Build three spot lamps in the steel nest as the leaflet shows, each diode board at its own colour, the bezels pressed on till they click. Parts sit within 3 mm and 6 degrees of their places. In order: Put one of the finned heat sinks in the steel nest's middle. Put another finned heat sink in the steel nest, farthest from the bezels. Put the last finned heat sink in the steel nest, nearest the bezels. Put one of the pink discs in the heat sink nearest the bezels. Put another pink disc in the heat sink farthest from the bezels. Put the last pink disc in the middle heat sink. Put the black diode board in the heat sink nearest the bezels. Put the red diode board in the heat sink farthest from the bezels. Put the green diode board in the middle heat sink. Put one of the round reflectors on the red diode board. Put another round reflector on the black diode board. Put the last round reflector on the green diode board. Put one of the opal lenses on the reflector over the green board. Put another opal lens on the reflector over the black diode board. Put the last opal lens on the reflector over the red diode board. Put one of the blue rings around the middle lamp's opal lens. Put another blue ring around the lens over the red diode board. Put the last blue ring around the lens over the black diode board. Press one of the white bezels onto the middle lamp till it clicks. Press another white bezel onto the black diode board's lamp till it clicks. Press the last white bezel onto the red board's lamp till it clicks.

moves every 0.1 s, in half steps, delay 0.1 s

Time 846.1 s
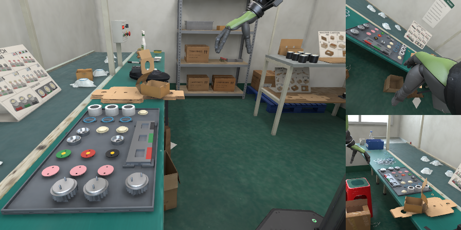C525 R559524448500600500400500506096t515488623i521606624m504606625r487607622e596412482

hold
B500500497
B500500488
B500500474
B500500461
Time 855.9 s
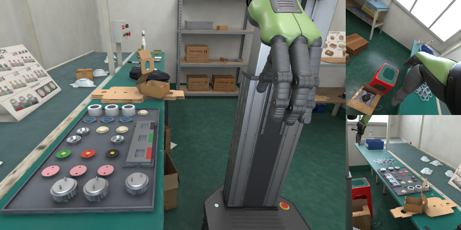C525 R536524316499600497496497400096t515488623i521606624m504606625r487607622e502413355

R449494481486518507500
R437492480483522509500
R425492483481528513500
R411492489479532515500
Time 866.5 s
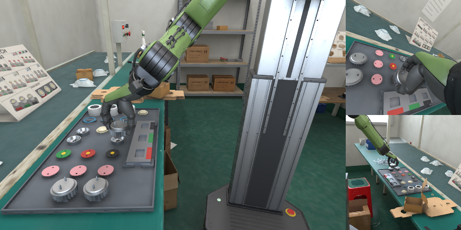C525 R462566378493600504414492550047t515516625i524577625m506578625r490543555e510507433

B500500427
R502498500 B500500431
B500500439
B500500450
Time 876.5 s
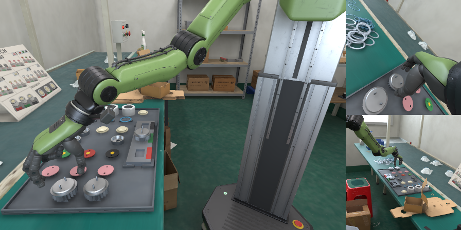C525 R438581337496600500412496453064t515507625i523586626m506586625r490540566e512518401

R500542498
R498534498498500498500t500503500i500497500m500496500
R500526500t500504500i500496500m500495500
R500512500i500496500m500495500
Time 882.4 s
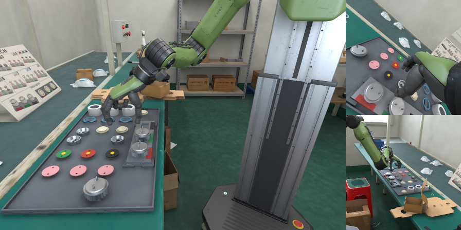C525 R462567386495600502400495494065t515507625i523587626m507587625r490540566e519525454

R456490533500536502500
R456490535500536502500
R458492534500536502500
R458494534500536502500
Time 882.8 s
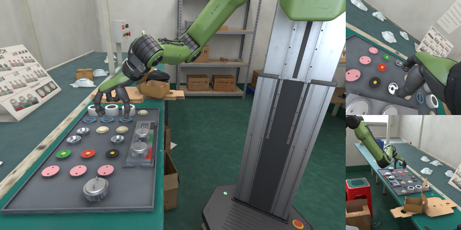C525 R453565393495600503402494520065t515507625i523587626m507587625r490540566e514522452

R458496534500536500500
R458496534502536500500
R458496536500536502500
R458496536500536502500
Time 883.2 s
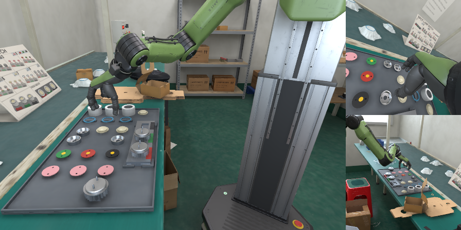C525 R444565399496600504411494546065t515507625i523587626m507587625r490540566e509520448

R458498536500536500500
R460498532500532500500
R477498521500520500500
hold
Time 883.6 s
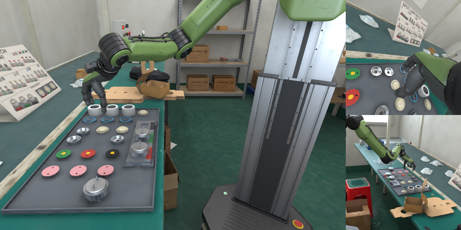C525 R435565406496600505425494566065t515507625i523587626m507587625r490540566e505518443

R500498502
hold
hold
hold
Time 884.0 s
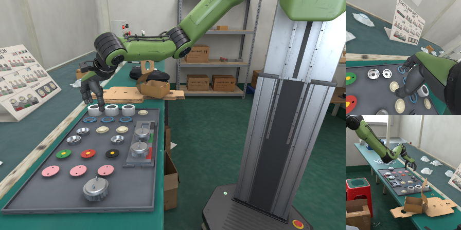C525 R435564406496600505426494567065t515507625i523587626m507587625r490540566e505518443

B500500508
B500500523
B500500540
R502500496 B500500554
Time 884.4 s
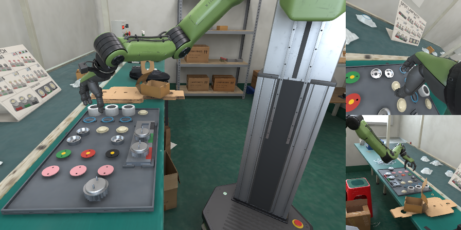C525 R436564400496600505423494564065t515507625i523587626m507587625r490540566e504518437

B500500565
R502498498 B500500571
B500500571
B500500568
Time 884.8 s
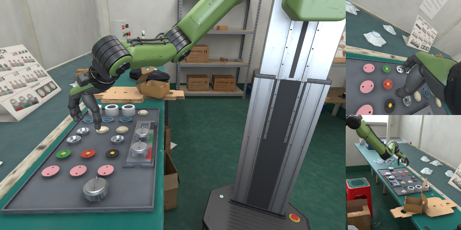C525 R444564366495600504412494548065t515507625i523587626m507587625r490540566e503518416

B500500560
R500500500 B500500550
B500500535
R500500502 B500500518
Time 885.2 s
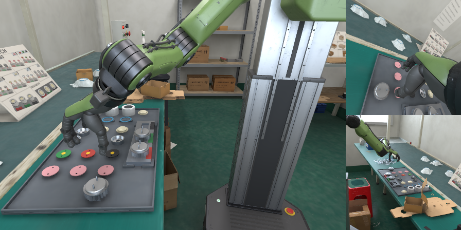C525 R454564342495600504406494534065t515507625i523587626m507587625r490540566e505518403

hold
R498500502
hold
R500500500
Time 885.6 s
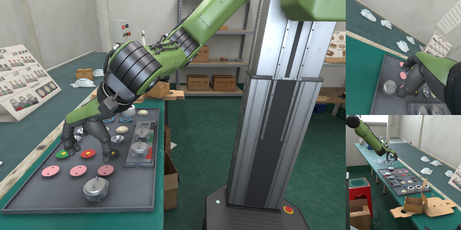C525 R456564337494600504405494531065t515507625i523587626m507587625r490540566e505518399

hold
hold
hold
R500506500
R500520500e500518500
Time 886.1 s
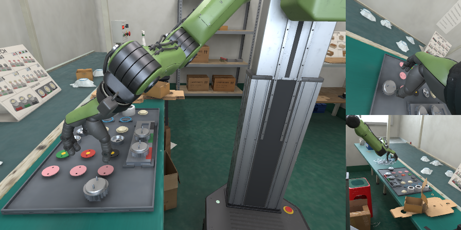C525 R456565338494600503405494531065t515507625i523587626m507587625r490540566e505518400

R502536500e500536500
R500548500e500546500
R500552498e502546500
R500548498e502546500
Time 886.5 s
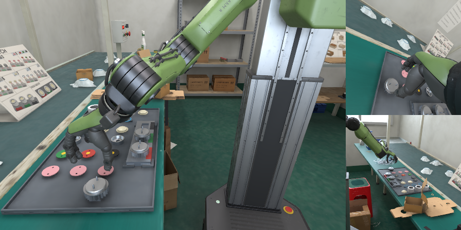C525 R456573338495600503405494531065t515507625i523587626m507587625r490540566e506526400

R502536500e498544500
R500520500e496530500
R500506500e498514500
hold
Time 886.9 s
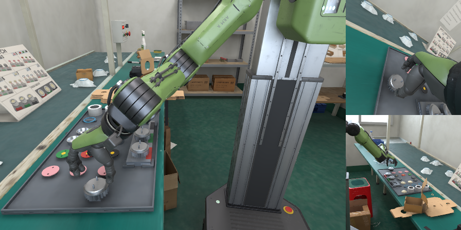C525 R456580337494600504405494531065t515507625i523587626m507587625r490540566e505533400

hold
hold
R500504500
R500520500498504498500
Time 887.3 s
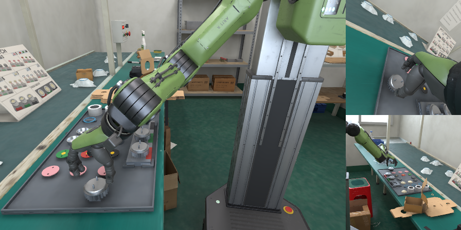C525 R456579337494600503405494531065t515507625i523587626m507587625r490540566e505533400

R502536500496508496500
R502542500496506496500
R500538500496502498500t500503500i500496500m500496500
R500526502498500498500t500504500m500495500
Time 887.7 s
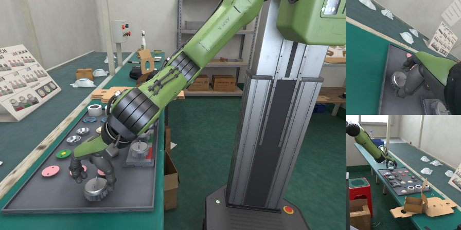C525 R457586337497600501406497534065t515507625i523587626m507587625r490540566e507534398

R500514502i500496500m500495500
Rt500504500i500495500m500495500
Rt500504500i500495500m500495500
Rt500504500i500495500m500495500
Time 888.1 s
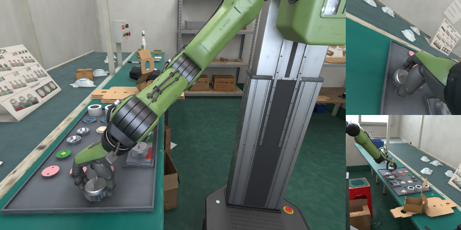C525 R456589338498600501406498534054t515511625i523581626m507580625r490540566e508535398

Rt500504500i500495500m500498500
Rt500501500i500499500
Rt501513498i500495499m500494498r500500499
R502500498t502525495i499489498m499489497r500500497
Rt502532492i499485497m499485495
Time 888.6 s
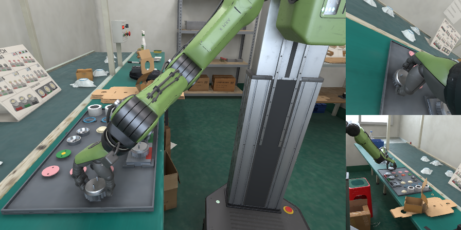C525 R456589338498600501406498534049t515514624i524578625m507578625r490540565e508535398

Ri499484497r500500497
Rt502531492i498482496m500483495r500500497
Ri498482497
Rm500483496r500500497
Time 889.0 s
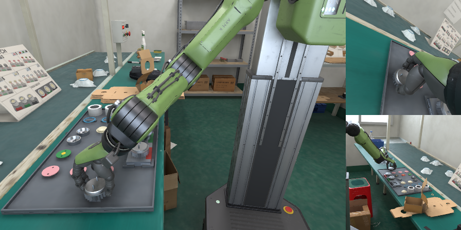C525 R457589337498600501406498534047t515515624i524578625m506577625r490540561e508535398

R512492505500496502500
R529480514502490504500t502532492r500501497
R549466525504482506500
R564454532506474508500
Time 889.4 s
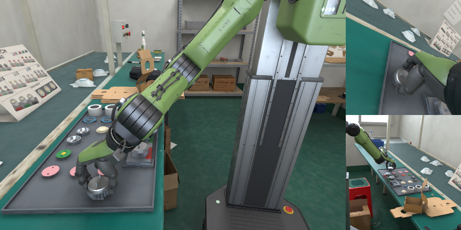C525 R461587339496600501405496529047t515515624i524577625m506577625r490541558e508535405

R568454534504474508500r500501498
R562458532504476506500
R545470523502482504500
R521486509
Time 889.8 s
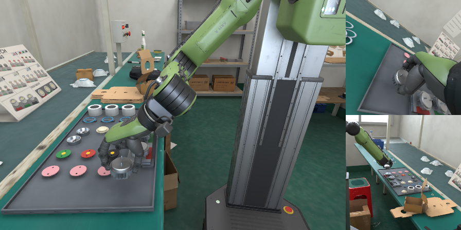C525 R473577346489599502401489511047t515515624i524577625m506577625r490542556e505533418

R506498500
hold
hold
hold
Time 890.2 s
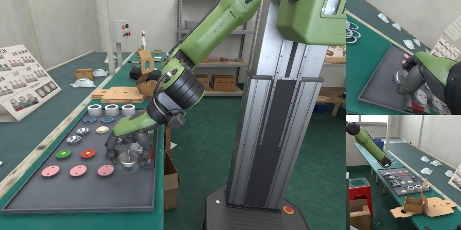C525 R475576347489599502401489510047t515515624i524577625m506577625r490542556e505533418

hold
B500500492
B500500479
R500500502 B500500463
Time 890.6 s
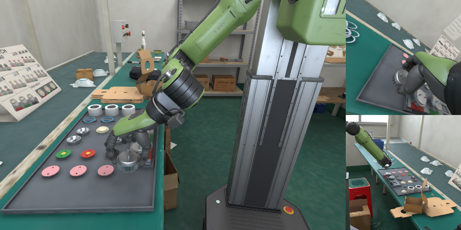C525 R473576350489599503401489512047t515515624i524577625m506577625r490542556e505533421

R500500504500500500500 B500500449
B500500438
B500500431
B500500427
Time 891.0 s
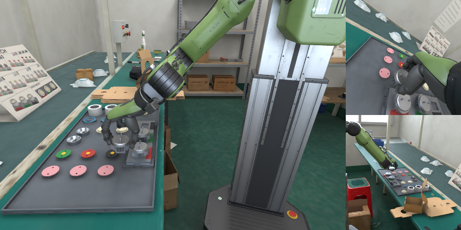C525 R463577375490599505405489529047t515515624i524577625m506577625r490542556e507533438

B500500427
B500500430
B500500437
R500498500 B500500446
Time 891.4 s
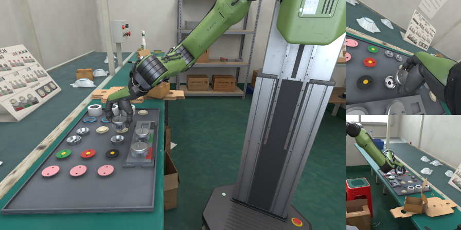C525 R456577406491599506413489548047t515515624i524577625m506577625r490542556e512533459

B500500459
B500500474
R500498498 B500500489
hold
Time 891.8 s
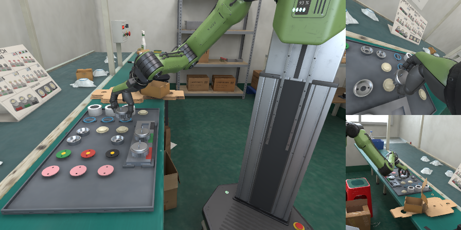C525 R455576419491599507417489555047t515515624i524577625m506577625r490542556e516533467

hold
hold
R500500500
hold
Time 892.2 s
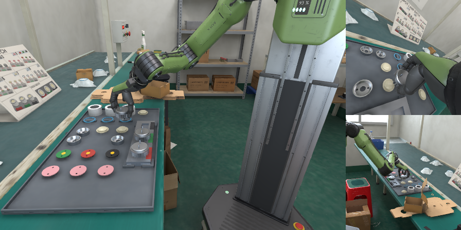C525 R455576418492599507417489555047t515515624i524577625m506577625r490542556e516533467

hold
hold
R524508499500492500500
R550516501498482498500
R570524502496476496500
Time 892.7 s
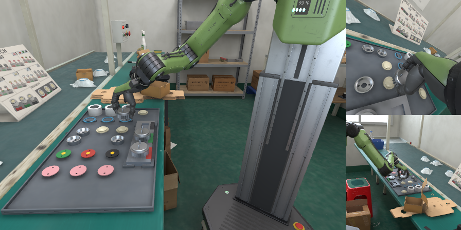C525 R460578418492599506414490550047t515515624i524577625m506577625r490542556e518533470

R578526503494472494500
R570524500494474494500
R552520499496482494500
R528512498498490496500
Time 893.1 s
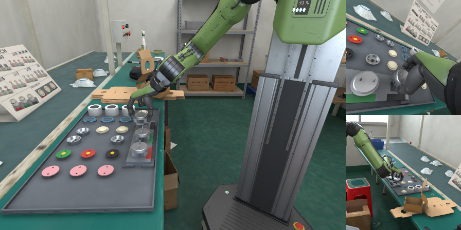C525 R474583419495600502406495534047t515515624i524577625m506577625r490542556e525531480

hold
hold
hold
hold
R502504500
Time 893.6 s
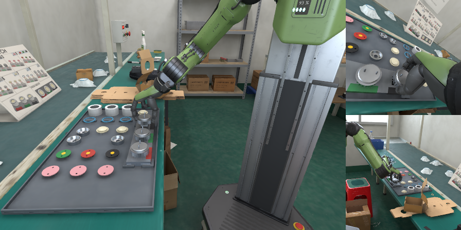C525 R475583419496600501406496533047t515515624i524577625m506577625r490542556e526531480

R502510500498500498500
R500512500
R500512500
R500512500500500498500
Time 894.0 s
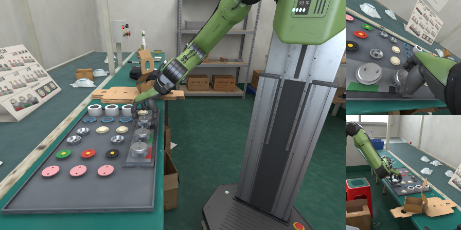C525 R475586419497600500406497533047t515515624i524577625m506577625r490542556e527532480

R500512500t501528494i499486497m500486496r500501500
Rt500512499i499494500m500494499
Rt500499500i500501500m500501500r500499500
R500502500t500498500i500502500m500502500r500499500
Rt500497500i500503500m500503500
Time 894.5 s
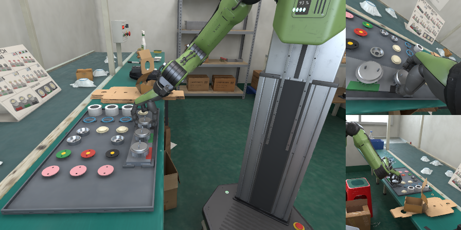C525 R475587419498600501406498533050t515513625i524578626m506578625r490542556e527533480

Rt500497500i500504500m500504500
Rt501492500i500509500m500508500r500499504
Rt500494500i500506500r500499505
Rt500497500r500498506
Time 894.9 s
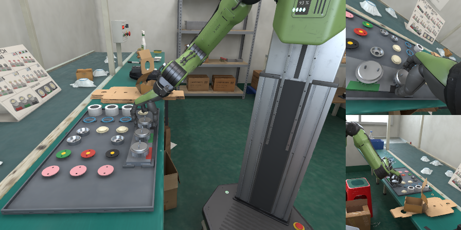C525 R475588419498600501406498533062t515507625i524585626m507584625r490541558e527533480

Rr500499506
Rt500501500
Rr500500503
hold
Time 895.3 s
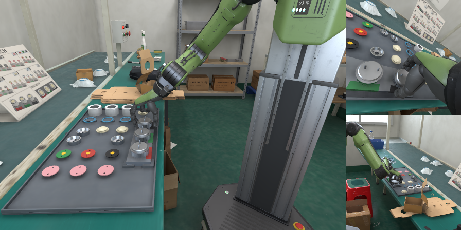C525 R475588419498600501406498533065t515506625i524587626m507587625r490540565e527533480

hold
R496472492502500504500
R487444481504496508500
R468438460506490508500
R449450441506484504500t500504500i500497500m500496500
